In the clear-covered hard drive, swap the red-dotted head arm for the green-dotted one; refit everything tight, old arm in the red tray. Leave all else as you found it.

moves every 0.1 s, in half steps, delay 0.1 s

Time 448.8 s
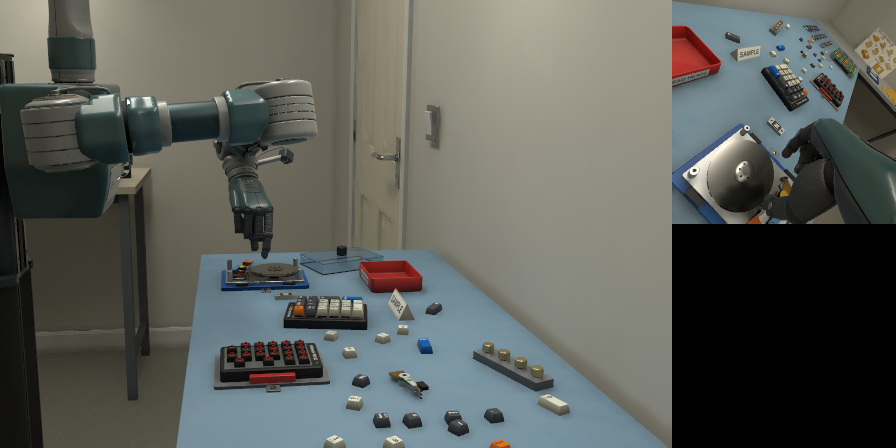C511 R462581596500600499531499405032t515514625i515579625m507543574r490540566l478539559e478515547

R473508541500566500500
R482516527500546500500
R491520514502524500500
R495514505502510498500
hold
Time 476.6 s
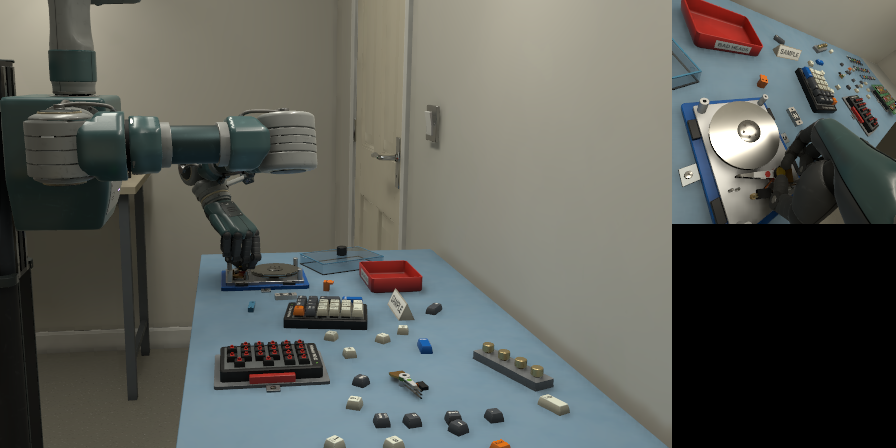C511 R454592592500600500571500430002t518533608i518555609m507545563r490542556l478541551e479525544

hold
R498492502
R498490502
hold
hold
Rt501514492i504483489r500501500
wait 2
R498492502
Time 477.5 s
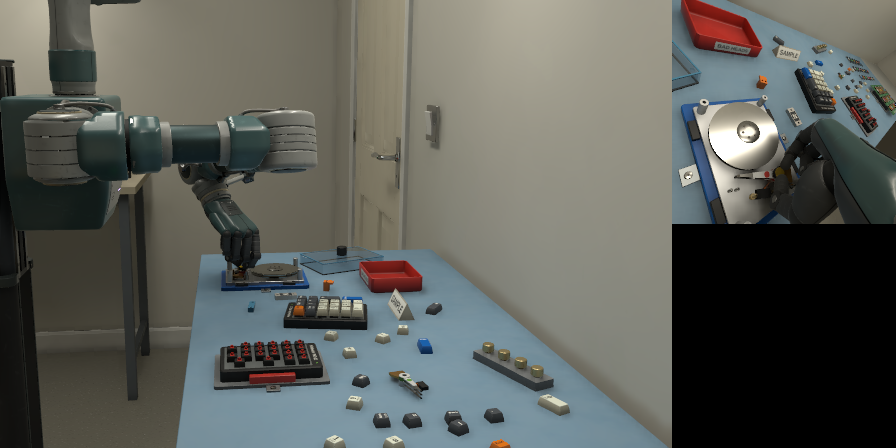C511 R454591592500600500571500430002t518533608i518555610m507545563r490543556l478542551e479525544

R498490502
hold
hold
Rt501509496i503488492
hold
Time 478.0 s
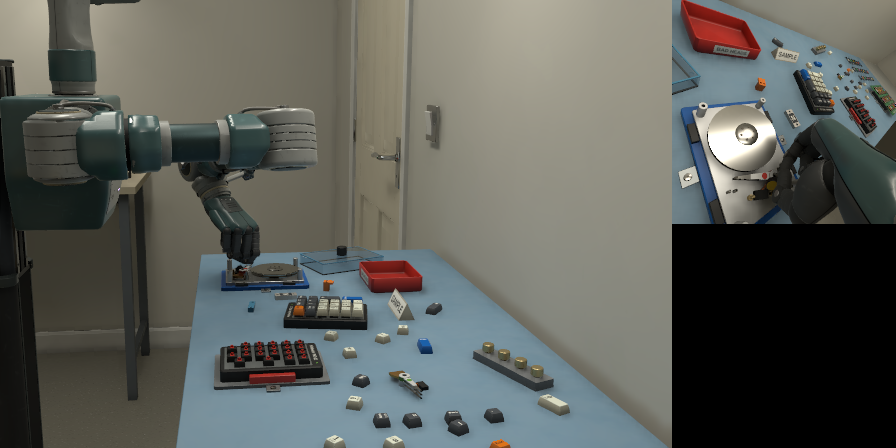C511 R454590592500600500571500430000t518539604i520549606m507545562r490543556l478542551e479524544

Ri502490493
Rt501511495
hold
R496492499t501507496i501494494m500499502r500500501l500500501
R496480499t500497501i499506499m500499505r500500503l501498503e500482498
R495474497t500487502i498517501m500499510r500498508l501497505e500472498
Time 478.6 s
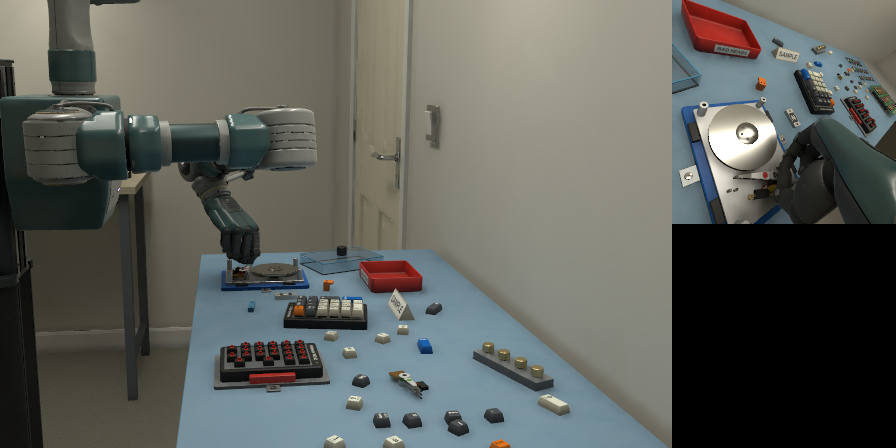C511 R454589592500600500571500430000t518540605i520549607m507545563r490543556l478542551e479524544

R495476497t499485503i497518501m500500508r500498505l500498504e498474498
R497484497t500487502m500500506r500499503l500499503e498484498
Rt500494500m500500503r500500502
R498496500l501500502
Rr500500502
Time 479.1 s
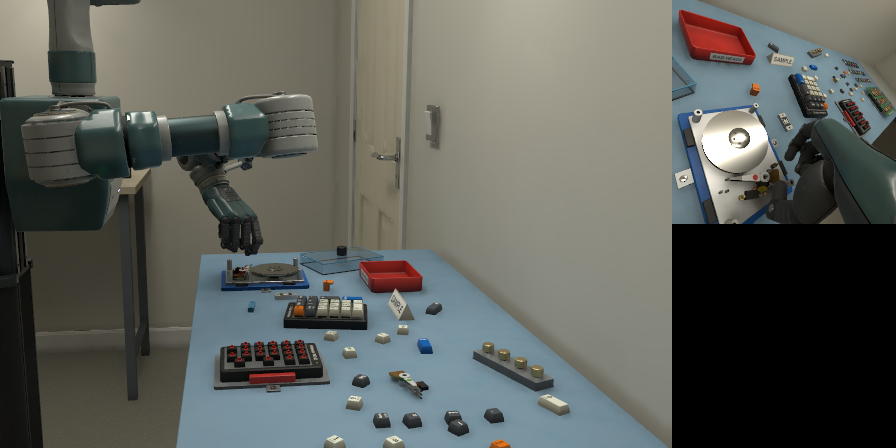C511 R454584592500600500571500430015t517526607i518568608m507544573r490541563l478539556e479519543

Rt500501500r500500502l501500502
R498492502i500499500l500500502
R498484502r500499501
R498484502
hold
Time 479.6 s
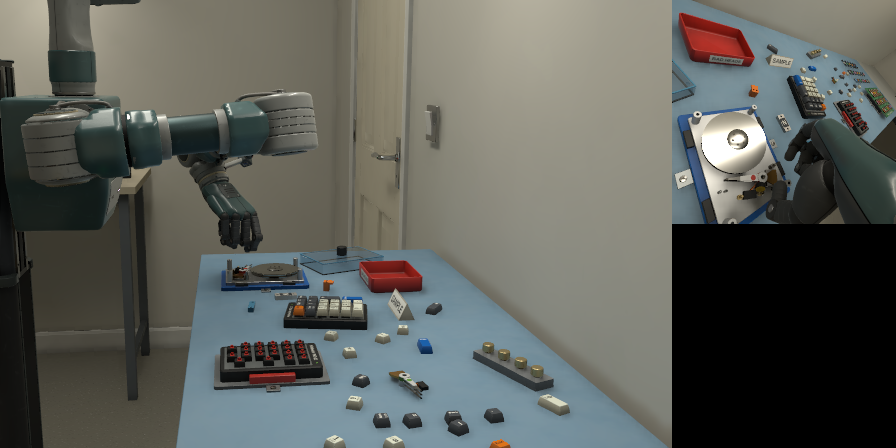C511 R454582592500600500571500430015t517526606i518568608m507544574r490540566l479539559e479518543

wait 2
Rt500499502i499502503
Rt500492511i497511512
Rt500478517i497525517
Rt500468515i499533512
Rt499471507i500523505
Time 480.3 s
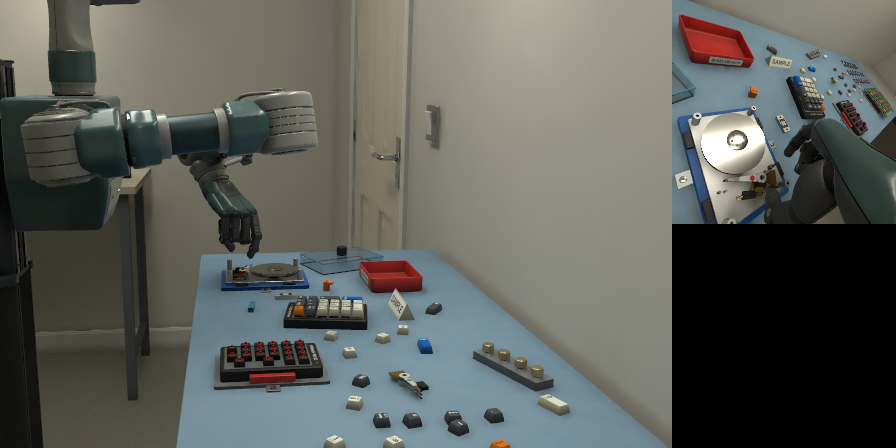C511 R454582592500600500571500430037t518513621i514586624m507544574r490540566l479539560e479518543

Rt498483500i501513498
Rt498492498
hold
Ri500501500
hold
hold
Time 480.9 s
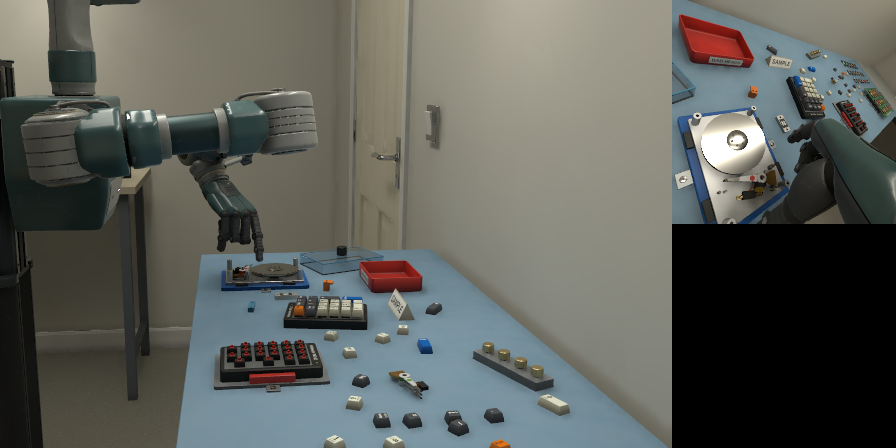C511 R454582592500600500571500430072t515488623i515606623m507544574r490540566l479539560e479518543

R496500501503518497500t500507501i500492502e497492505
R493500503506538493500t500512502i500486502
R492498507506556491500t500516501i500484501e494498519
R490500508506566489500t500513500i500488500e493502521
R488502508505572487500t500510500i500489500
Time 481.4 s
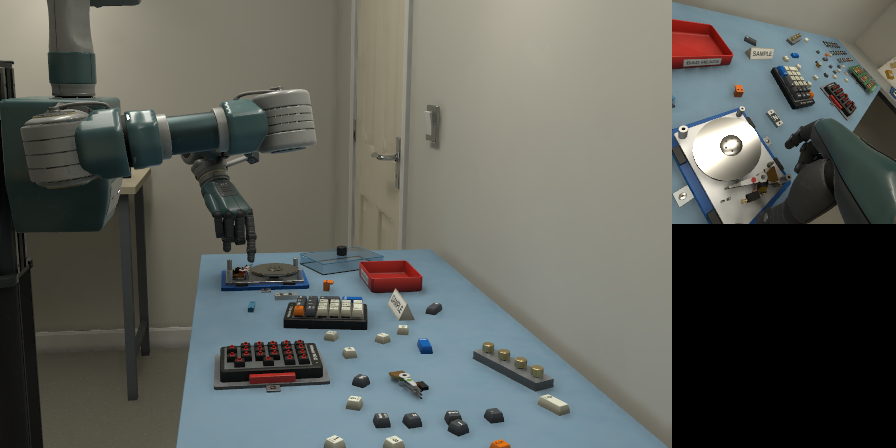C511 R453582592504600502552500414054t515499625i515593626m507544574r490540566l479539560e478517546

R490502508505574487500t500511500i500488500
R492502509503570486500t500514500i500488500
R492504507501564488500i500488500
R493508505500546490500t500509500i500488500
R493510503499526494500t500509500i500489500
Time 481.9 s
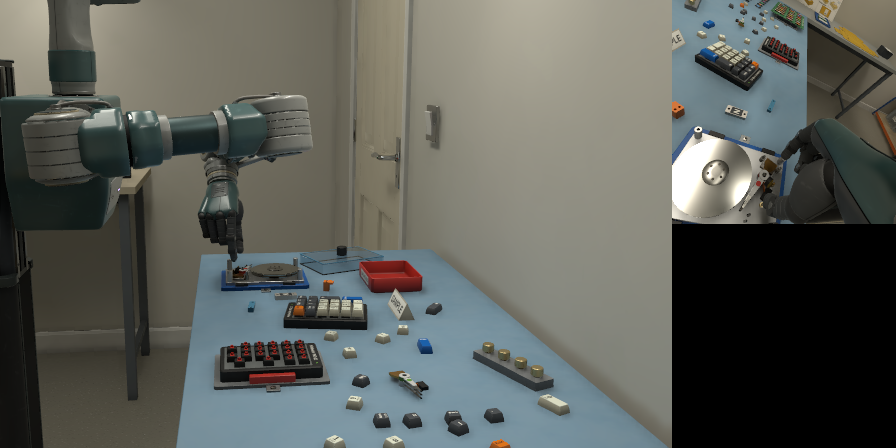C511 R451583594517599498489500401027t515517625i515575625m507544574r490540566l479539560e477520550

R496506501500512498500t500509500i500494500
Rt500501499i500497499
R498500500500500500500t500508498i501489497m500500498r500500499l500500499
Rt500503500i500499500m499500500r500500501l501500500
Rt500507499i501495499r500500499l500500499
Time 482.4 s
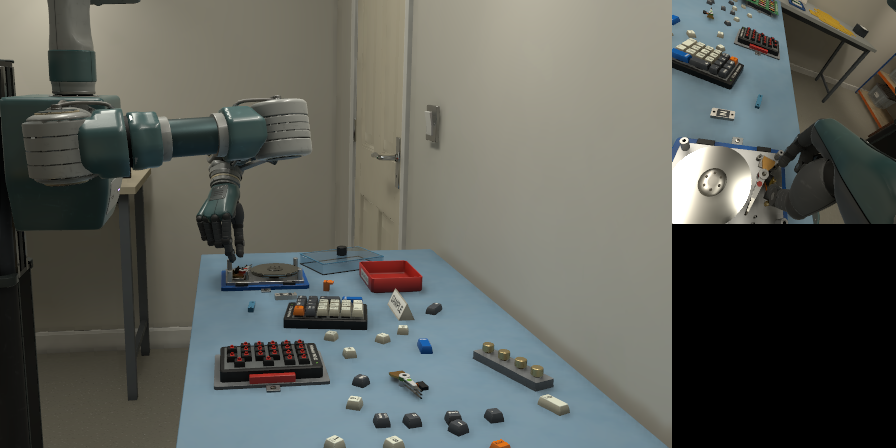C511 R451584595519598495476500403013t515526624i515563625m507544574r490540566l479539559e476521551

R500502500t499498501i499505502m500500501r500500501l500500501
R500510498t499499501i499504501m500500501
R498520498e503526497
R498524498
R498522500
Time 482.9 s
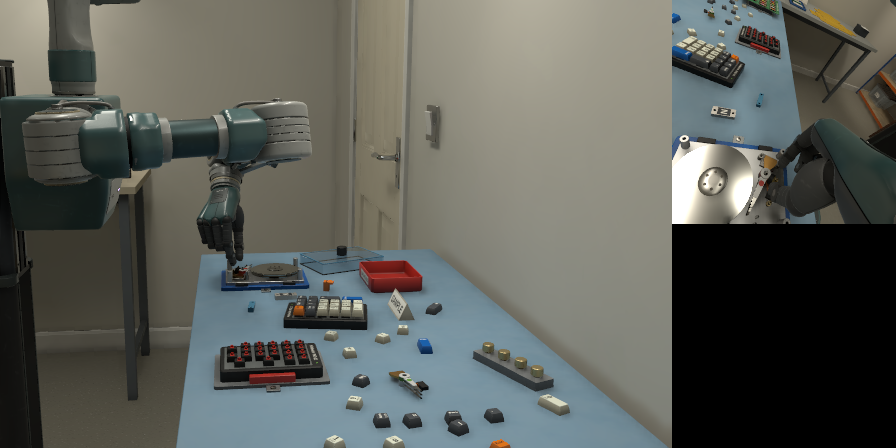C511 R451586595519598495476500403010t515528625i515564626m506544574r490540566l478539560e477523551

R498514500
hold
R498500500500502500500
Ri499504501
hold
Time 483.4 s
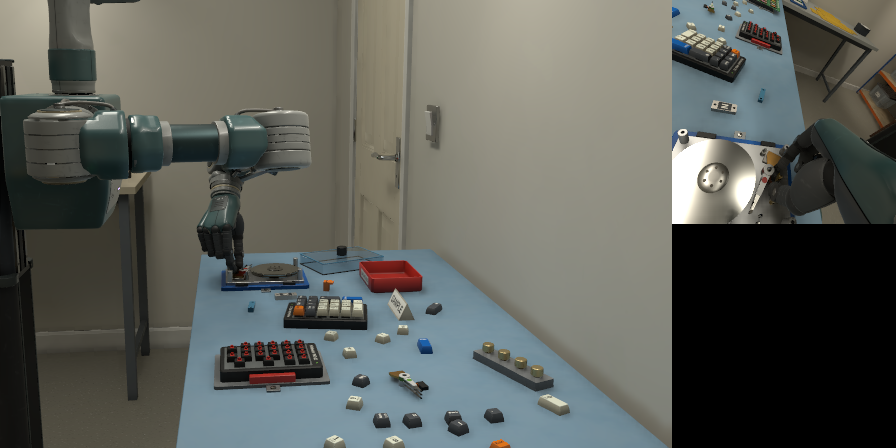C511 R451589595519598495476500403009t515529625i515562625m506544574r490540566l478539560e477525551

Ri499505501
R497504497
R497506497
R498498500i499506501
R498498500i499507501
Ri499507501
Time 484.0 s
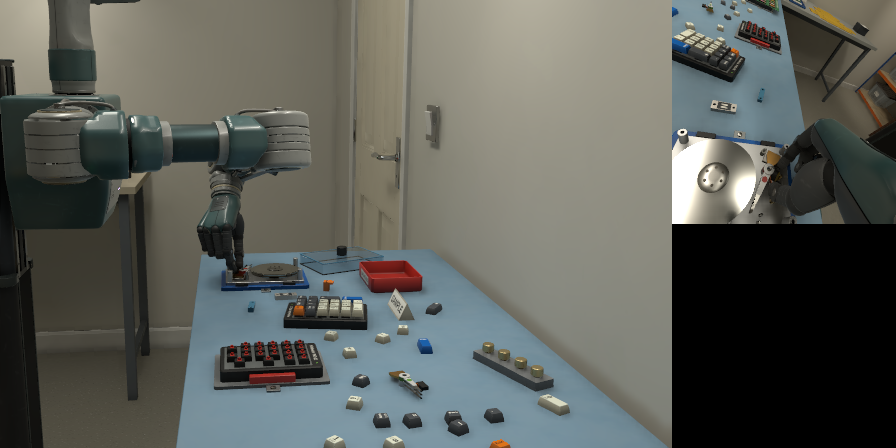C511 R451589595519598495476500403010t515529625i515563625m506544575r490540566l478539560e477526551

hold
Ri499507501
hold
Rt501502500i499506501
R497498497
R497496497t500501500
R497496497501506496500
R496498499502514492500
R496500501502520488500i498505501
R496502501505524487500e501536494
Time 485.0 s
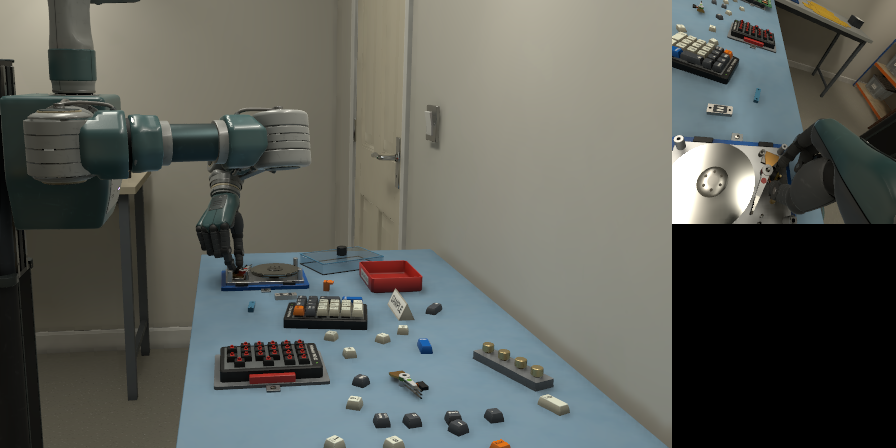C511 R451589595522597494469501405009t515530625i515564625m506544575r490540566l478539560e476525551

R496502501504524489500
R496504499502520490500
R498502500501512494500i499501500
R498502500
R498502500i500499500
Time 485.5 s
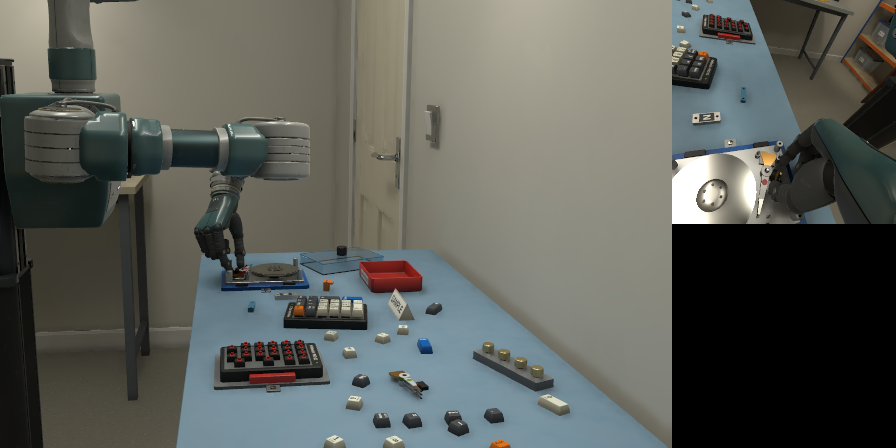C511 R451589595529595492454507411010t515530625i515567626m506544575r490540566l478539560e477529551

Ri500498500
hold
Ri500498500
Ri500498499
R498502500
R498504500
R500506500
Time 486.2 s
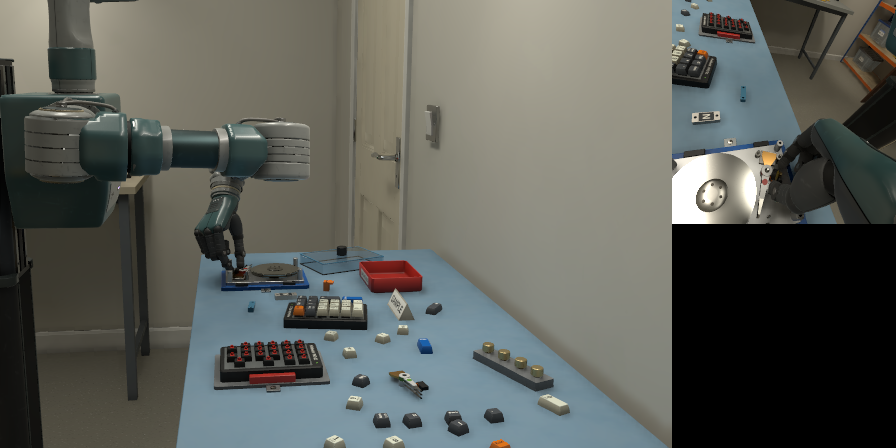C511 R450590595529595492454507411008t515530625i515563625m506544574r490540566l478539560e477530550

R500506500
R498504500
R498504500
R498504500
R498504500
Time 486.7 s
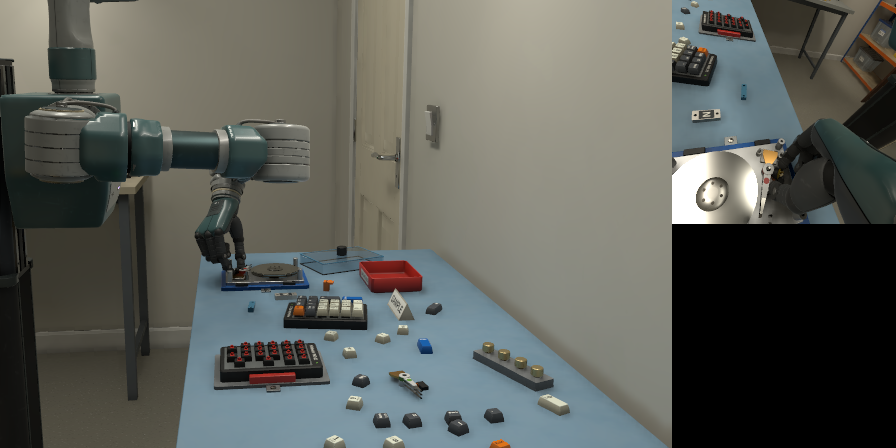C511 R451591595529595492454507411008t515530625i515563625m506544575r490540566l478539560e477531550

Ri500501501
R498502500t500500499
hold
R498500500
hold
hold
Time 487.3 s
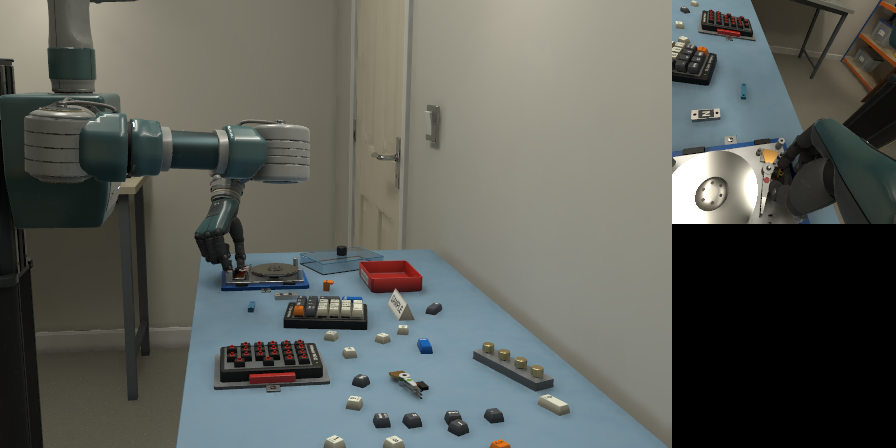C511 R451591595529595492454507411008t515530624i516562626m506544574r490540566l478539560e477531551

hold
Ri499502500
hold
Rt500502501i500496500
Rt500504501i501495500
Ri501494500
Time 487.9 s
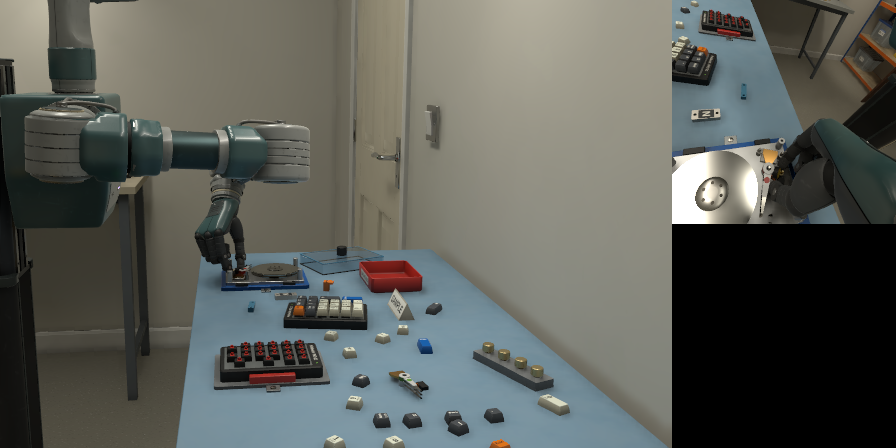C511 R451591595529595492454507411008t515530624i515563626m506544575r490540566l478539560e477531551

Rt500506500i501494500
Rt500503499i500498499
Rt500507498i501494498m500500499r500500499l501500499
Rt500509497i501492497m500500497r500500497l501500497
Rt500506498i501494498
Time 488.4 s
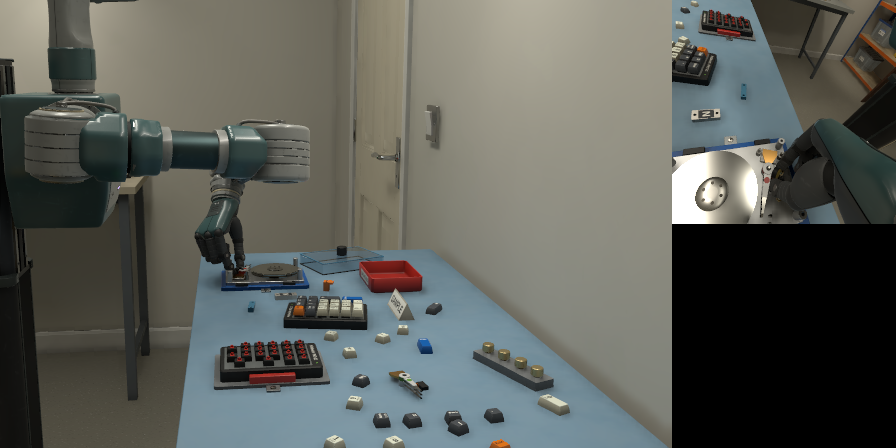C511 R451591595529595492454507411003t516533625i516558626m506544574r490540566l479539560e477531550

Rt500504499i500496499m500500497r500500497
Rm500500497r500500497l500501498
Rm500500497
Ri501495498m500500497r500501498
hold
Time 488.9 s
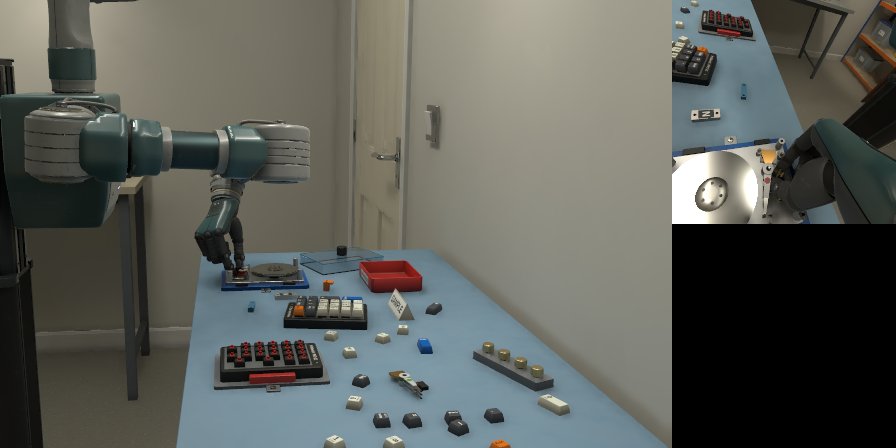C511 R451591595529595492454507411002t515534624i516558626m506544570r490540562l479540556e477531550

hold
hold
hold
R500502500
hold
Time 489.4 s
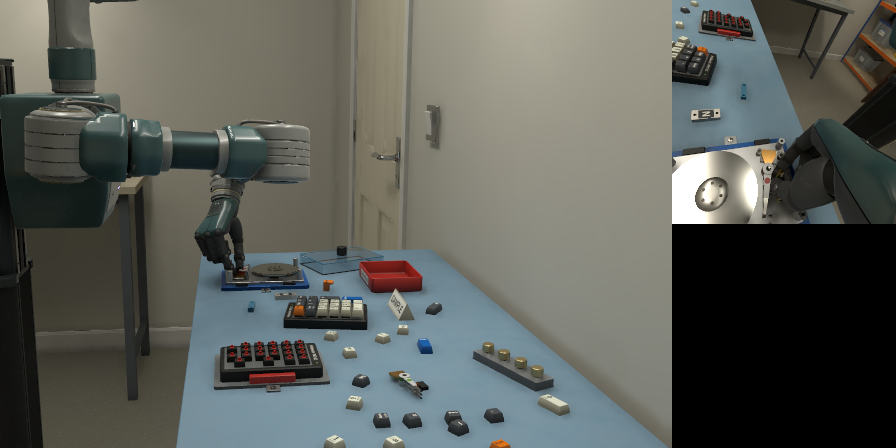C511 R451591595529595492454507411002t515534625i516557625m506544568r490541561l479540556e477531550

R498500500
Rt501505499l500500499
Rr499501499
hold
R498498500
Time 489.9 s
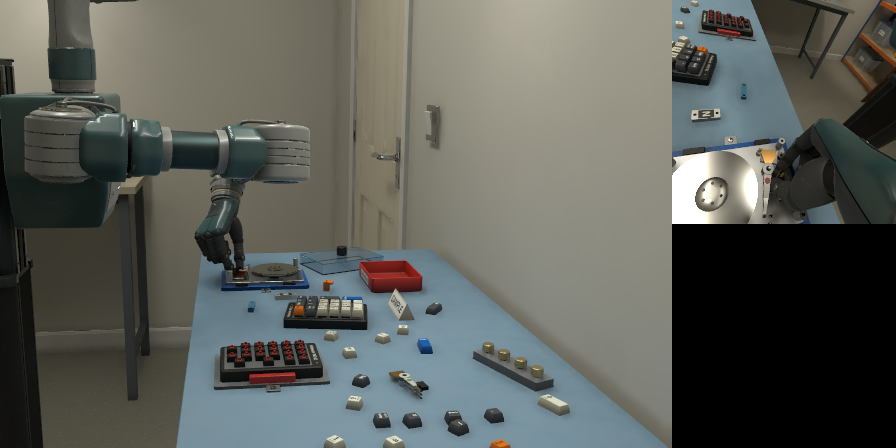C511 R451591595529595492454507411002t515534625i516557625m506544568r490541560l479540555e477531550

R498496500
R500494500
R500492500
R498492500
R498490500
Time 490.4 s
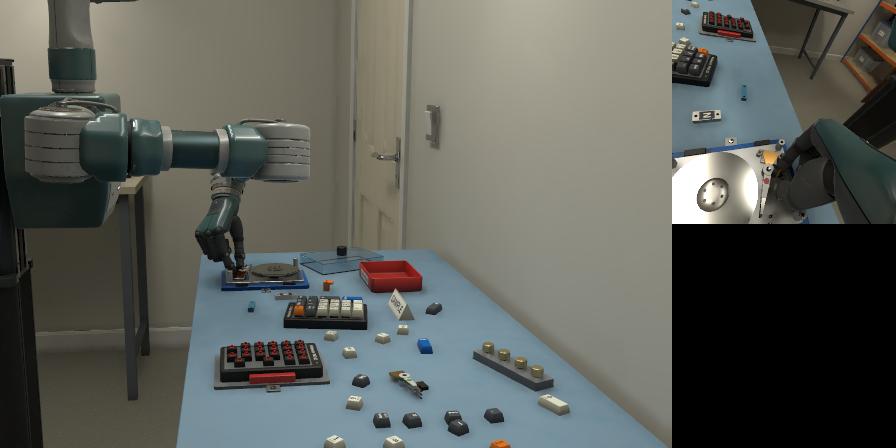C511 R451590595529595492454507411002t515534625i516557625m506544568r490542560l478540555e477530550

R498488500500500498500
R498488500t500503499i500498500
R498488500
R498492500t499500501i499502502m500499506r500499506l501499505
Rt499502501i500499501
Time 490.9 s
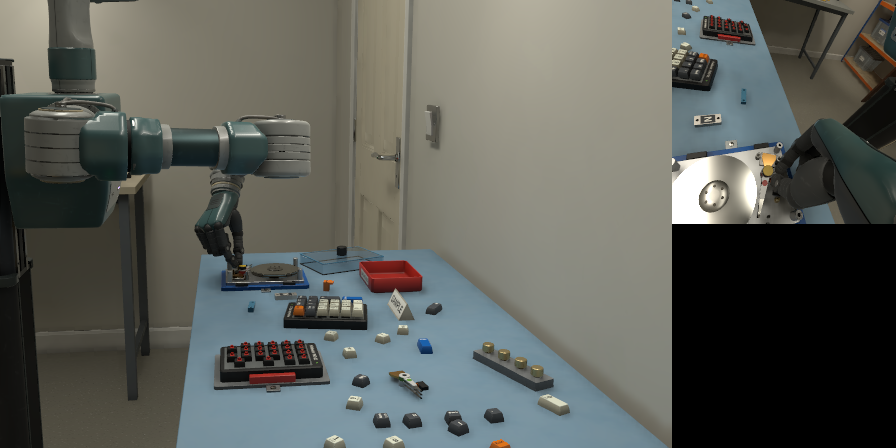C511 R451587595530595492454507411000t516539623i517553624m506544568r490542560l478540555e477528550

Ri500497501
Rt500505500l500500501
R498490500498500502500t501504499i501495499
R498472502491500504500t501509497i502491497m500500498r500500497l500500498e496478511
R499466504489500506500t500505498i501494498m500500497l501500497e495466515
